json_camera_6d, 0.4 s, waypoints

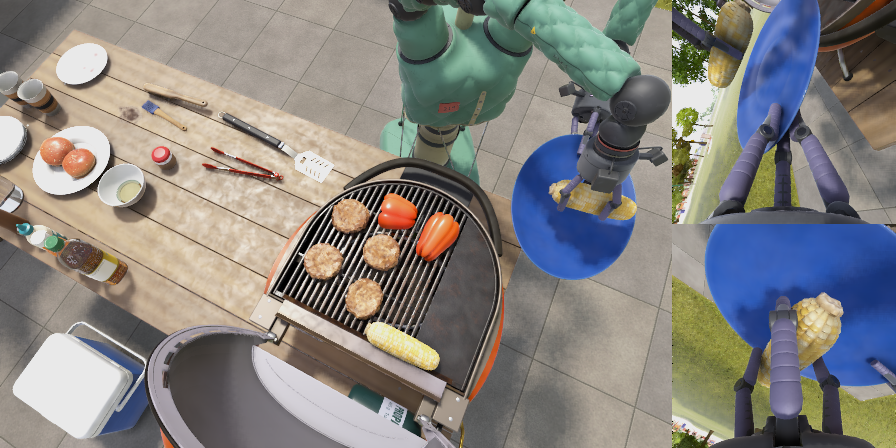R 498 -42 829, 11 61 78, -59 -59 55, 73. L 564 -168 953, -33 94 -7, -73 -21 65, 12. Camera 1175, -7 -37 -92
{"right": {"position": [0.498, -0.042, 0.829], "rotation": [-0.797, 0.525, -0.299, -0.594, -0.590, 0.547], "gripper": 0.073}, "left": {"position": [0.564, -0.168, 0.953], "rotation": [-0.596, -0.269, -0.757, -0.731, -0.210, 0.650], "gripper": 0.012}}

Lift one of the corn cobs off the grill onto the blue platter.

{"right": {"position": [0.494, -0.031, 0.860], "rotation": [-0.800, 0.523, -0.293, -0.590, -0.597, 0.544], "gripper": 0.052}, "left": {"position": [0.563, -0.169, 0.951], "rotation": [-0.589, -0.300, -0.751, -0.734, -0.191, 0.652], "gripper": 0.000}}
